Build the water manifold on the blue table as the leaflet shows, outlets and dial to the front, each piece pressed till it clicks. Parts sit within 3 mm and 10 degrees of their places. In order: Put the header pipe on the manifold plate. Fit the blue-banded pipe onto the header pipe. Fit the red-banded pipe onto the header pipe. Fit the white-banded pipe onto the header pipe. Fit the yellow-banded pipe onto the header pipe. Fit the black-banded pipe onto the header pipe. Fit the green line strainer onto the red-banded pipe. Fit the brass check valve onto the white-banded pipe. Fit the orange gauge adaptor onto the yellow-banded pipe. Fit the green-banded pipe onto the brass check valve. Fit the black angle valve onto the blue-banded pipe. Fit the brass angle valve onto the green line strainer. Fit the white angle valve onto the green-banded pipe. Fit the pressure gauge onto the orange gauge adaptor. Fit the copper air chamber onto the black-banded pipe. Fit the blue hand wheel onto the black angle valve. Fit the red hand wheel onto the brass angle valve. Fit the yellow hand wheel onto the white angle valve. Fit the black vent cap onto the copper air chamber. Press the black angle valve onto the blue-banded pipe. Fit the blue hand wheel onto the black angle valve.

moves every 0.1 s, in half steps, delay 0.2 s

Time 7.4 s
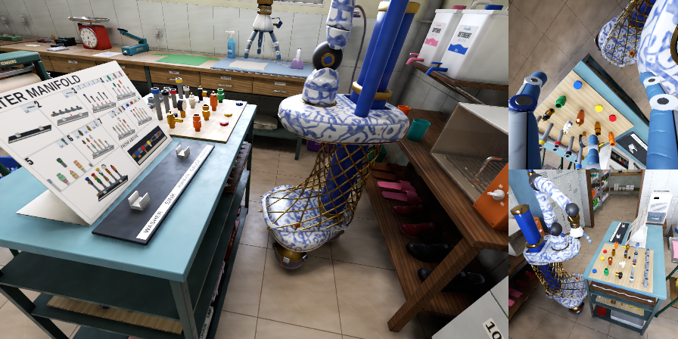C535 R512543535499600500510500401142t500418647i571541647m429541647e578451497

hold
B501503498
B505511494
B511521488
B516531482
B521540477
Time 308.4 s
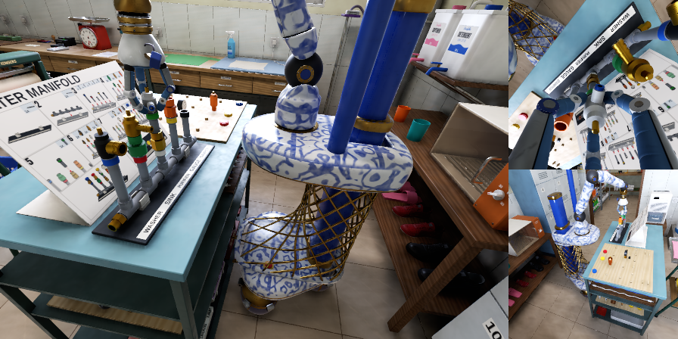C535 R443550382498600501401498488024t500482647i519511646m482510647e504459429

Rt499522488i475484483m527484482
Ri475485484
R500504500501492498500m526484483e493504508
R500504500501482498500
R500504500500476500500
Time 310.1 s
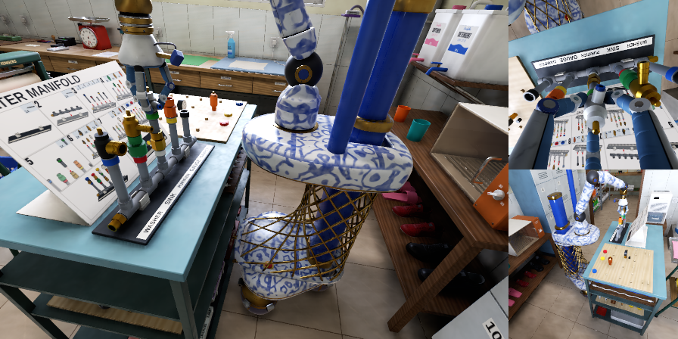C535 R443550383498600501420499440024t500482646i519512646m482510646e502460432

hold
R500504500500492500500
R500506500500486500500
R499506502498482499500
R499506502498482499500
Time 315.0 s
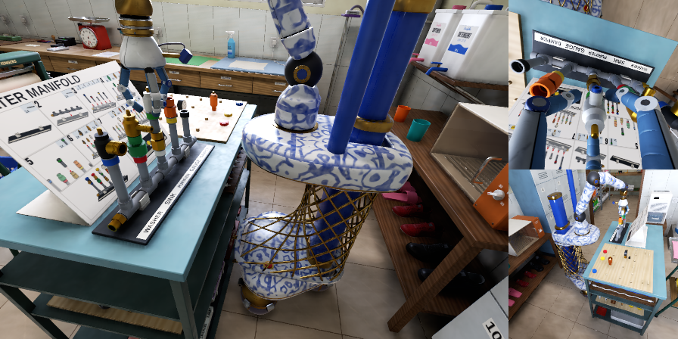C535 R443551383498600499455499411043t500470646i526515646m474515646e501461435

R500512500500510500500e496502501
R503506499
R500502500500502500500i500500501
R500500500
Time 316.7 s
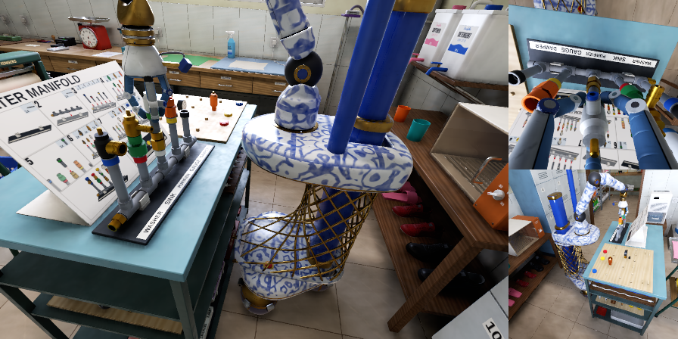C535 R443555383498600500445499417024t500482647i518510648m481511647e499462435

Rt500520488i472484481m527485482
Rm526486483
Rt500519489
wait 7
Rt500519490m526487484
hold
hold
hold
hold
R500496500
hold
Rm527488483
hold
hold
R500498500500492500500
R500498500500486500500
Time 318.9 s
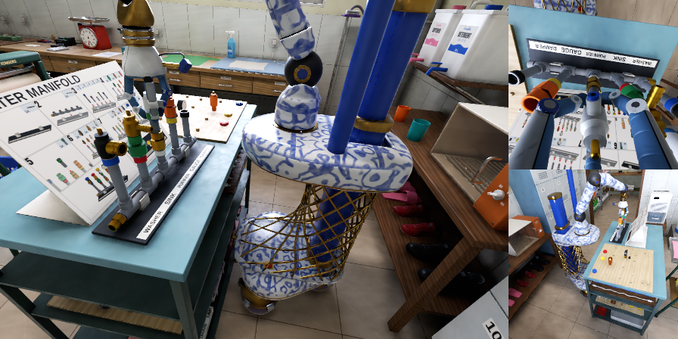C535 R443555383498600500445499417020t500483646i516509647m484509646e499462435

R500498500500484500500
R500498500500482500500
R500498500500482500500
R500500500500484500500i473482481m528490483
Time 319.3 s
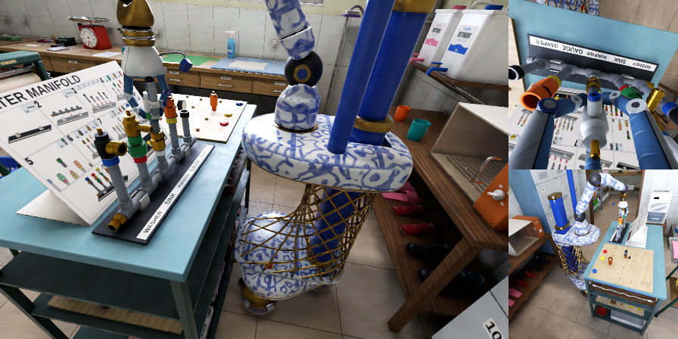C535 R443555383498600499452499412020t500483646i516510647m483509646e499462435

R500500500500484500500
R500500500500482500500
R500500500500482500500
R500500500500482500500i474482481m529492483
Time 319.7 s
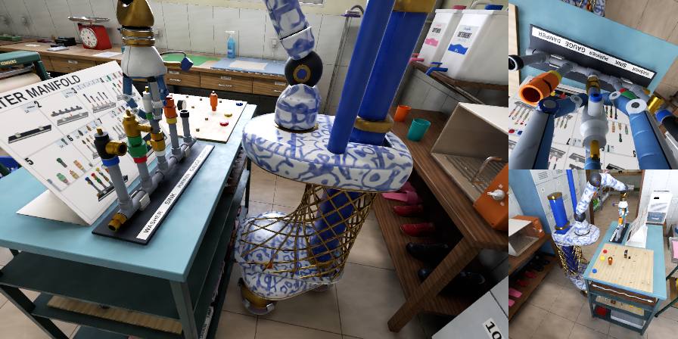C535 R443555383498600499463499407020t500483646i515510647m482508646e498463436

R500502500500482500500
R500502500500482500500
Ri475481482m530493483
hold
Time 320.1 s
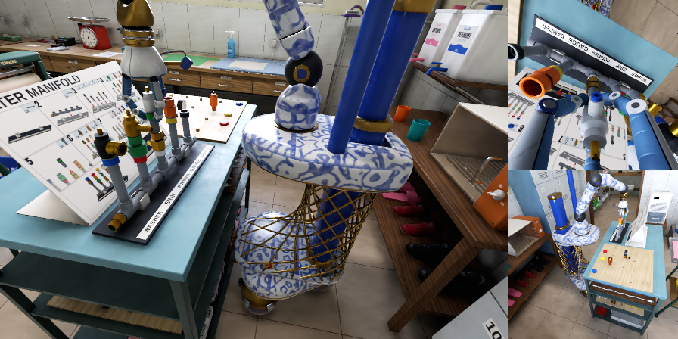C535 R443555383499600499475499403020t500483646i515511646m482508646e497463437

hold
R500500500500502500500t500510495i486490492m515495493
R500498500500506500500t500501500i499500500m500499500
R500498500500508500500t500499500i500501500m499500500
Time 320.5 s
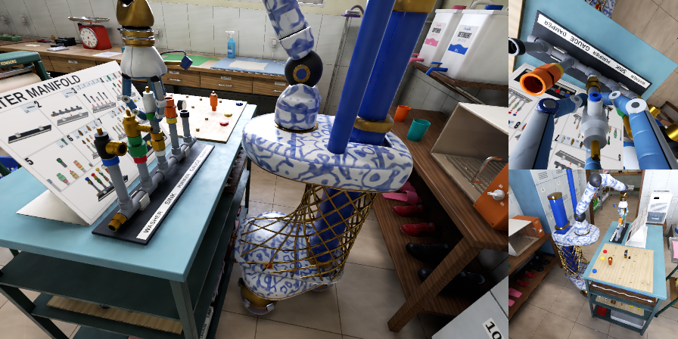C535 R443555383499600499480499402020t500483646i516510646m483509646e497463437

Rt500499500i500501500m499500500
R500498500500504500500t500498499i501501499m499500499
R500496500500504500500t500498499i501502499m498501499
R500488500500506500500t500491500i508505499m493504500
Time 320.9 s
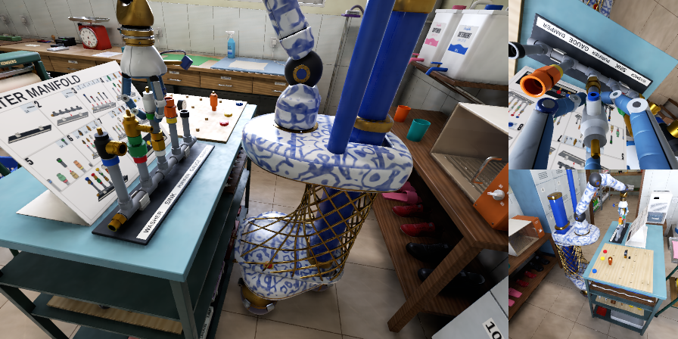C535 R443555383499600499476499403025t500481646i518511647m481510647e498463437

R499482502t500490501m492505501
R501478503500504500500m495504501
R499480502500504500500
R499486502i501500501
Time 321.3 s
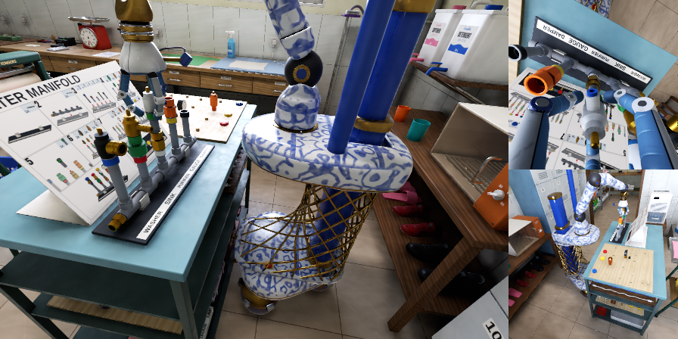C535 R443553383498600499472499404038t500473646i523515646m476513646e499462436

R500492500500502500500
R500496500
R500498500
hold
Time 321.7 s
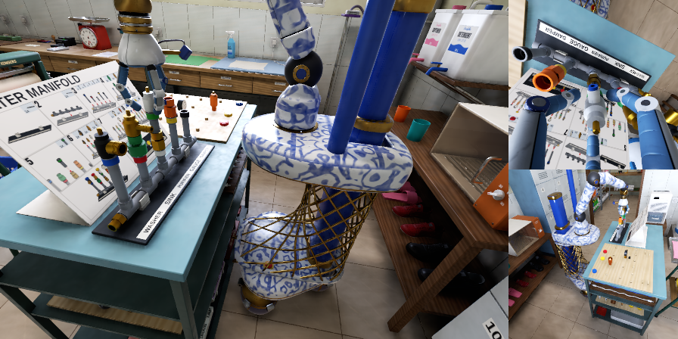C535 R443550383498600499470499405044t500470647i526516647m474515647e500461436

hold
Rt500505500i495497500m505498500
hold
Rt500505500i495496500m505497500
Rt500505500i495496500m505497500
Rt500505500i495497500m505497500
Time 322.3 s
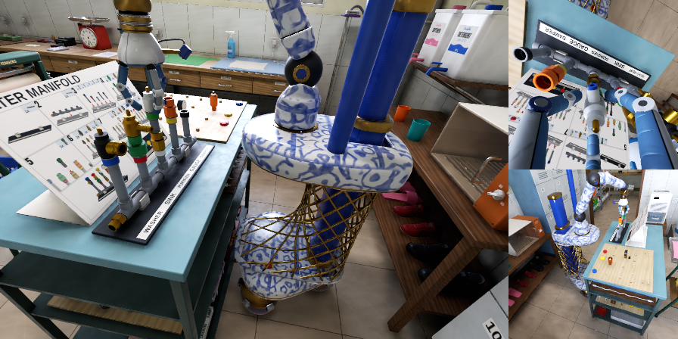C535 R443549383498600499470499405037t500474647i523514647m477513647e500461436

Rt500505500i499499500m505497500
Rt500505500i499500499m501500499
Rt500504498i492496497m506496497
Rt500511495i482490491m516491492
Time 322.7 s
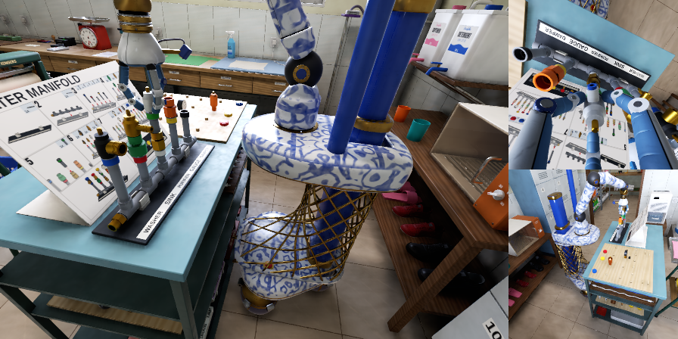C535 R443549383498600499470499405028t500479647i520511648m481511648e500461436

Rt500515492i477487487m521487488
Rm521488488
Rm521488488
Rt500515493i477487488m522488488
Rt500515492i477487487m522488487
Rt500516492i476487486m523488487
hold
Ri475487485m524487486
Rt500517491i475486485
Rm524487485
Rt500518491i474486484m525487485
Ri473486484
Rt500518490i473485483m526486484
Rt500519490i472485483
R500498500500502500500i472485482m527485483
R500498500500506500500
R500498500500508500500
